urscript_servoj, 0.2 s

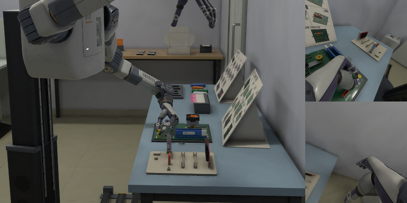R joints 112 18 -78 112 -100 102 -89, 451 17 1336, 0 0 -100, 100 0 0, 96, tips 15 -12 123, 21 106 124, 4 106 125, -13 107 122, -28 104 102. L joints -27 50 16 58 116 -85 -57, 217 498 845, -32 -69 -65, -94 33 12, 2, tips 13 -33 125, 16 -55 126, 7 -44 68, -10 -42 60, -21 -41 54. Torso joints 845. Base. Camera 749 -1410 1431, -28 93 -23, 96 29 0
servoj([1.9604, 0.3165, -1.3629, 1.9520, -1.7539, 1.7760, -1.5506]) # right
rq_move(0) # right
set_thumb([0.015, -0.012, 0.123]) # right
set_index([0.021, 0.106, 0.124]) # right
set_middle([0.004, 0.106, 0.125]) # right
set_ring([-0.013, 0.107, 0.122]) # right
set_little([-0.028, 0.104, 0.102]) # right
servoj([-0.4669, 0.8647, 0.2842, 1.0117, 2.0162, -1.4863, -0.9862]) # left
rq_move(250) # left
set_thumb([0.013, -0.033, 0.125]) # left
set_index([0.016, -0.055, 0.126]) # left
set_middle([0.007, -0.044, 0.068]) # left
set_ring([-0.010, -0.042, 0.060]) # left
set_little([-0.021, -0.041, 0.054]) # left
set_torso([0.845])
set_base([0.000, 0.000, 0.0000])

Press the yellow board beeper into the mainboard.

servoj([1.9600, 0.3142, -1.3635, 1.9491, -1.7544, 1.7755, -1.5512]) # right
servoj([-0.4467, 0.8614, 0.2709, 0.9885, 2.0094, -1.4912, -0.9980]) # left
rq_move(255) # left
set_thumb([0.013, -0.040, 0.123]) # left
set_index([0.017, -0.049, 0.124]) # left
set_ring([-0.010, -0.041, 0.059]) # left
